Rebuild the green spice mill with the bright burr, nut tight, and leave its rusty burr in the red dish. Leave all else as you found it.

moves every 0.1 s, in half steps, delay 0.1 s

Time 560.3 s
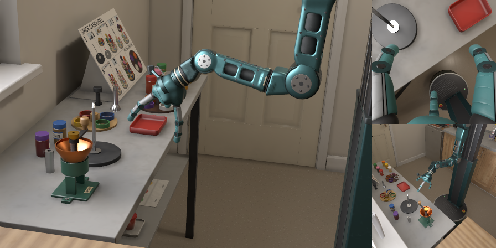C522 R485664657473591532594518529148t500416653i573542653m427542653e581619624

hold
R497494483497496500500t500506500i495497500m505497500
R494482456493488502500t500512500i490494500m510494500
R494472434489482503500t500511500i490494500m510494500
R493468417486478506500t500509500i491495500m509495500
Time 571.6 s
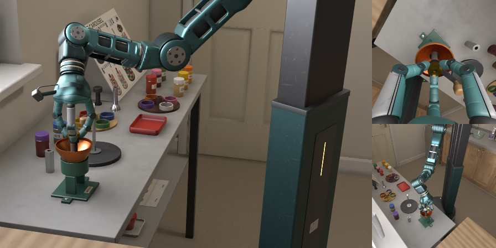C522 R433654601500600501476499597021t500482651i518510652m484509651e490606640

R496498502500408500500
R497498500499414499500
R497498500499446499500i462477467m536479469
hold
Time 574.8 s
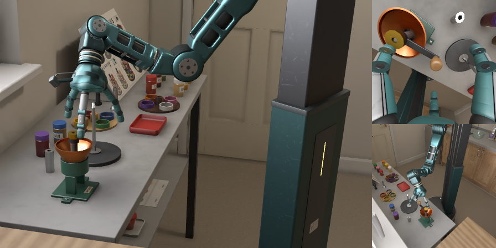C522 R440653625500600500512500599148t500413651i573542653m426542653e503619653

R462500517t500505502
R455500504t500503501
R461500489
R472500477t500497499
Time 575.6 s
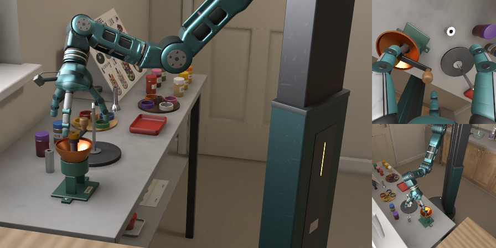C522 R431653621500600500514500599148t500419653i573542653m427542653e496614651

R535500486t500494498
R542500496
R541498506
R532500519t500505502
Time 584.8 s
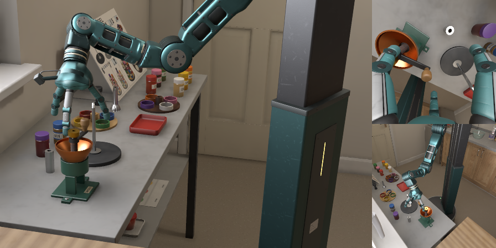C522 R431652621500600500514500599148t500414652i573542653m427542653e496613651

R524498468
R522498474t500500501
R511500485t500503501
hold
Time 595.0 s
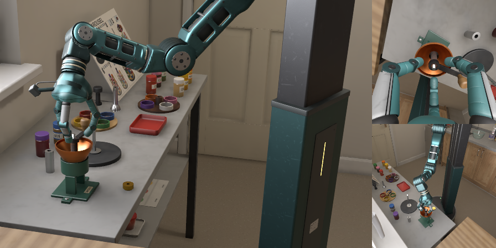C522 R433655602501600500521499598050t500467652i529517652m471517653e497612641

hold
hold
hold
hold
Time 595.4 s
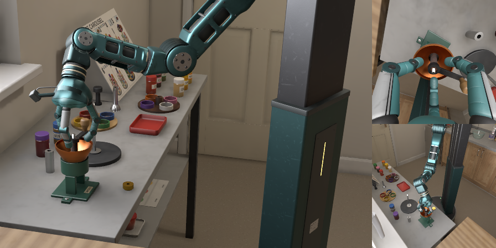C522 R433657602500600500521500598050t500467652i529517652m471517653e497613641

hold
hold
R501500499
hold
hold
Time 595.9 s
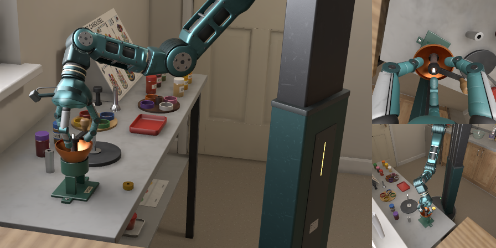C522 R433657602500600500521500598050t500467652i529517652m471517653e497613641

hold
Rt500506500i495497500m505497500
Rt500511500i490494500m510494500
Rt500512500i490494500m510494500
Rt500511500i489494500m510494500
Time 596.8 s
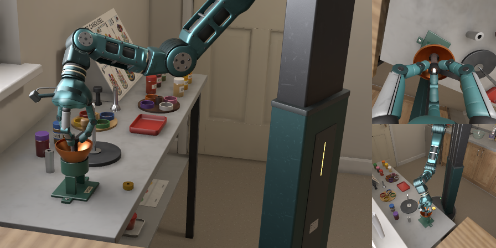C522 R433657602500600500521500598020t500482652i516509652m484509652e497613641

Rt500522488i473484482m527484482
Rt500525485i469482477m531482477
R500496500
R500490500t500523486
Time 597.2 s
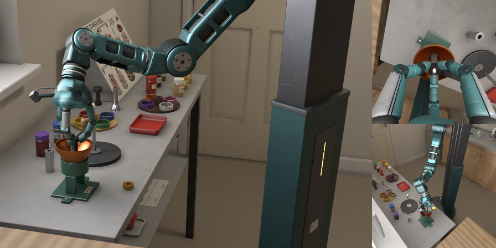C522 R433657602500600500521500598017t500484651i515508651m486508651e497613641

R499482501
R499474501
R500470500
R500472500
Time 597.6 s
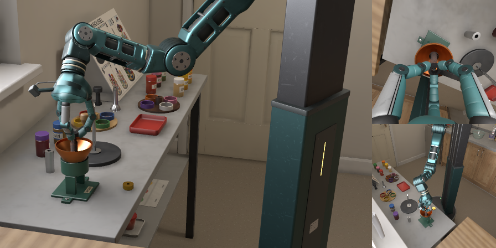C522 R433652602500600500521500598017t500484651i515508651m486508651e496612641

R500478500
R500488500
hold
R501498501
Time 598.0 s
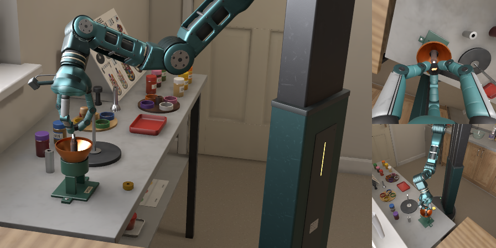C522 R433649602500600500521500598017t500484651i515508651m486508651e496611641

hold
hold
hold
R518490484495496511500
R534482466488494522500
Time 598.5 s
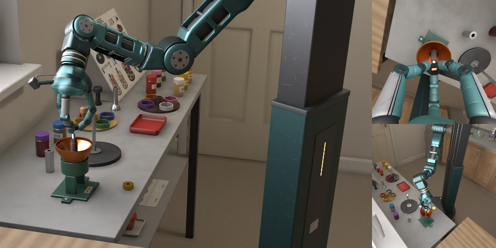C522 R435647599494600497519504598017t500484651i515508651m486508651e498613641

R547488456485494527500
R554500449482494527500
R558512444481492526500
R558520442480490525500
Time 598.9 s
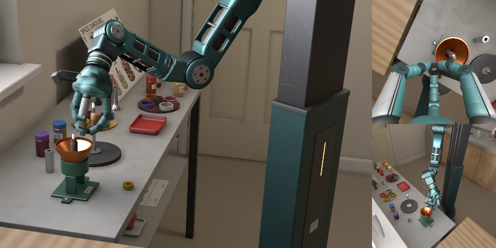C522 R447648587475595482511521597017t500484651i515508651m486508651e514624642

R556538443481490520500
R553556446483490515500
R542572455496492502500
R531584464509496484500
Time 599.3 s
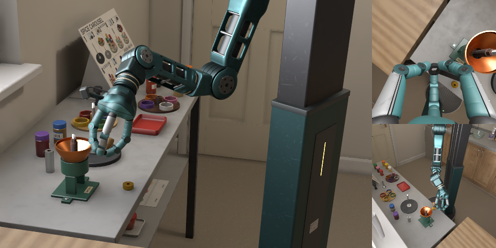C522 R457661576471592474504528596017t500484651i515508651m486508651e527629645

R520586472518496475500
R512586481522498474500
R505582489523498475500
R504574493522498477500
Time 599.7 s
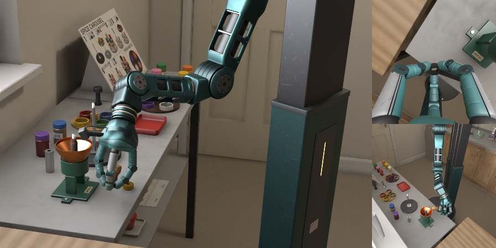C522 R460680573490599490506510599017t500484651i515508651m486508651e520625638

R501564496519500480500
R500554497516500482500
R500540500510500490500
R501528501t500523487i469484477m530484478
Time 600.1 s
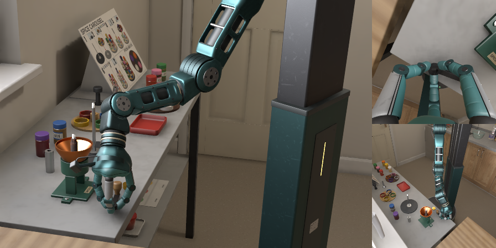C522 R460691572500600500506500600016t500484651i515508651m486508651e512619630

R501514501
Ri469484477m530484478
Ri469484477m530484478
Ri469484477m530484478
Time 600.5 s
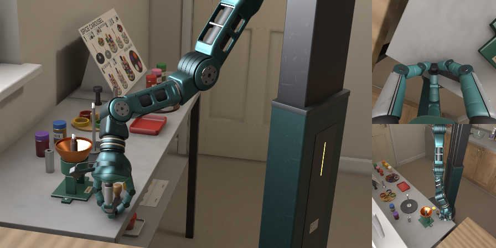C522 R460692572500600500506500600016t500484651i514508651m486508651e512618630

R501504501t500518491i476487485m524487485
Rt500506497i491495496m509495496
R501506501t500499500i501500500m499500500
Rt500499500
R500506500t500498500i501501500m499501500
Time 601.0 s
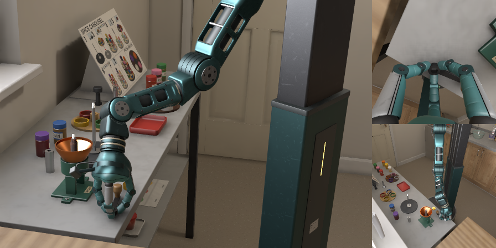C522 R460692572500600500506500600021t500482651i516509651m484509651e512618630

Rt500498500i502501500m498501500
R501500501500500500500t500494500i505503500m495503500
R501472501493498507500t500485501i512507501m488507501
R500438503485498516500t500478501i518510501m483510501
R500416508479498522500t500480501i517510501m483510501
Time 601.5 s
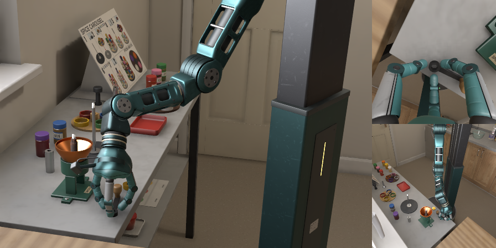C522 R460683573492599492505508600053t500464652i530517652m471517652e516622634

R499408513477496525500t500483500i516509500m484509500
R492404517478496526500t500485500i515508500m485509500
R482402522480498528500t500484500i515509500m485509500
R473404529482498525500t500483500i516509500m484509500
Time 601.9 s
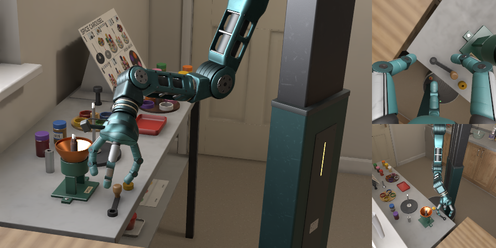C522 R457662576473593476499525597095t500443653i548528653m452528653e525628643

R466410539488500522500t500487500i513507500m487507500
R453422550502504507500t500492500
R442438558514504491500
R433456566521506481500
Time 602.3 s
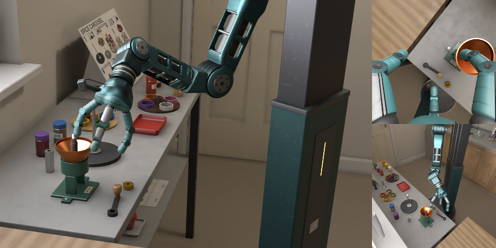C522 R446646588471593479500522598117t500433653i558533653m442533653e518626644

R430480569523506475500
R436512563522504471500
R448540550520502470500
R468556531518500473500
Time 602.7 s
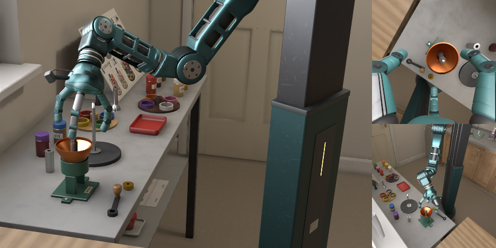C522 R434651601492600495506505600117t500433653i558533653m442533653e500615642

R485560513513500477500
R496552504507500487500
R500538500
R503520500
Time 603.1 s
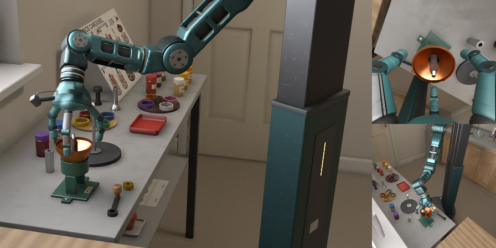C522 R433661602501600500506500600117t500433653i558533653m442533653e495611641

hold
hold
hold
Rt500506500i498499500m502499500
Rt500511500i493496500m507496500
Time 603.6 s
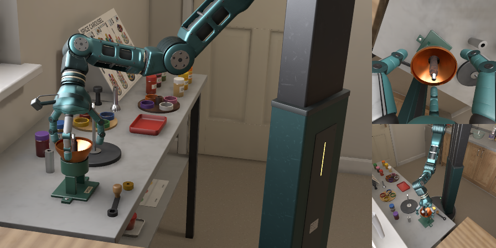C522 R433661602500600500506500600117t500433653i558533653m442533653e496611642

Rt500513500i490494500m510494500
Rt500508500i490494500m510494500
Ri491495500m509495500
Rt500502500i496498500m504498500
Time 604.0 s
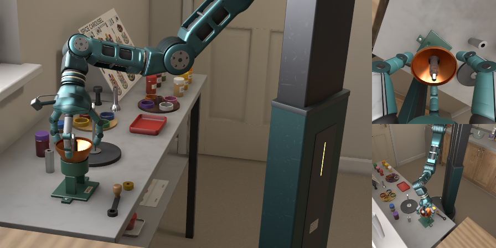C522 R433661602500600500506500600094t500446653i548528653m452528653e496611642

Rt500494500
Rt500501500i490494499m510494499
Rt500508499i482490497m517490497
Rt500512499i481489497m519489497
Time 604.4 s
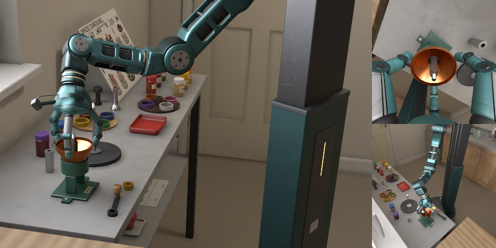C522 R433661602500600500506500600090t500444653i546526652m455526652e496611642

hold
R500494500
R500486500
R499472499
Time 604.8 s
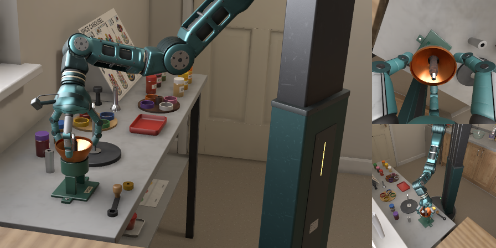C522 R433660602500600500506500600089t500445653i545526652m456526652e496611642

R500458500
R500440500
R500430500
R500434500
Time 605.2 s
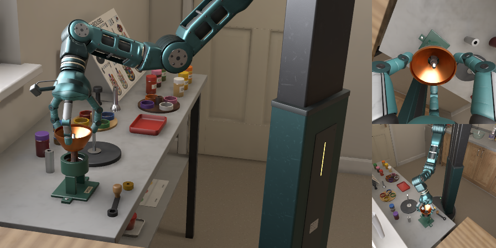C522 R433648602500600500506500600089t500445653i545526652m456526652e494609641

R500450500
R500470500
R500486500
hold
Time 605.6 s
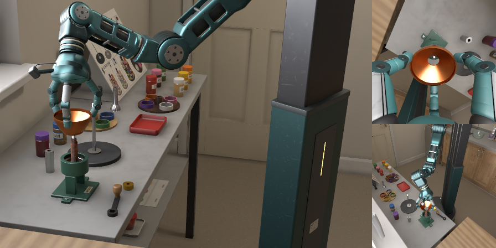C522 R433640602500600500506500600089t500445653i545526652m456526652e492607640

hold
hold
R518488516496510510500
R535480533491520519500
R550488544489524520500
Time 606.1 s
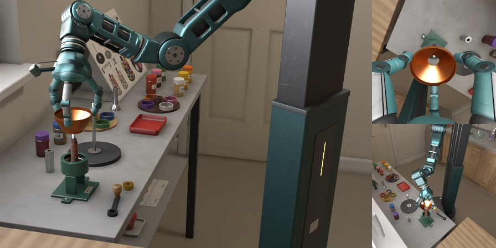C522 R436638605493600497513504599089t500445653i545526652m456526652e498613643

R555502549488526519500
R557512551487528520500
R555520552486528517500
R554536548486530515500
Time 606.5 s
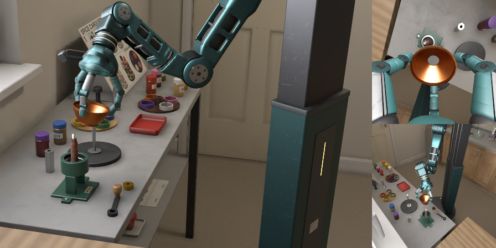C522 R446640615478597490530516594089t500445653i545526652m456526652e518627652

R548554545488532510500
R539568537494530497500
R528576526500528486500
R518580516502528480500
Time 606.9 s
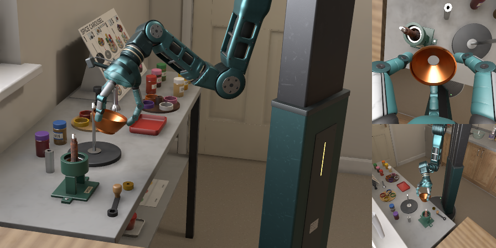C522 R456652624474596489550523583089t500445653i545526652m456526652e537633658

R512580511502528477500
R506578508503528476500
R503576506506526476500
R501568501506522479500
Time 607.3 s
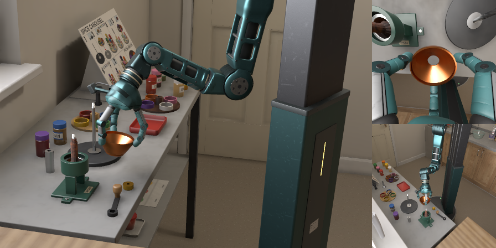C522 R459672626492600497572508569089t500445653i545526652m456526652e538633658

R500560500505520483500
R500546500504512490500
R500530500
R501514501
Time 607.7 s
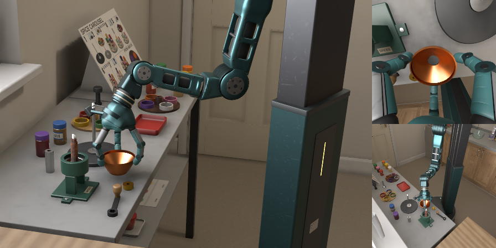C522 R459682627500600500578500562089t500445653i545526652m456526652e535633657

R503502500500500500500
R501500501
hold
Rt500507500i486492499m514493499
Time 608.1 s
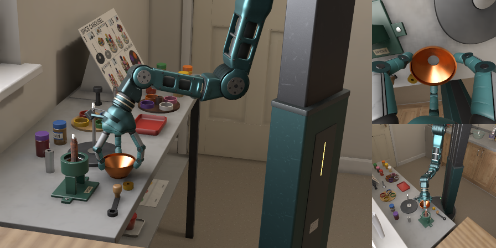C522 R459683627500600500578500562089t500445653i545526652m456526652e536633657

R500502500t500502500i495497500m505498500
Rt500499500i501500500m499500500
Rt500499500
Rt500498500i501501500m499501500
Rt500498500i502501500m498501500
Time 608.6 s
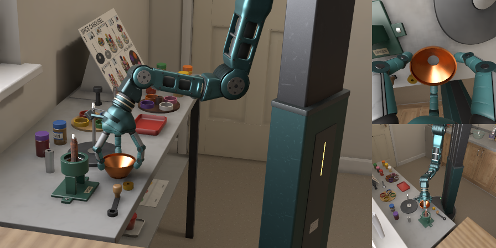C522 R459684627500600500578500562094t500443653i547527652m454527652e536633657

R499496499499500501500t500494500i506503500m494504500
R500470500497498509500i506504500m493504500
R500442500494498519500t500498500
R501426499491498524500
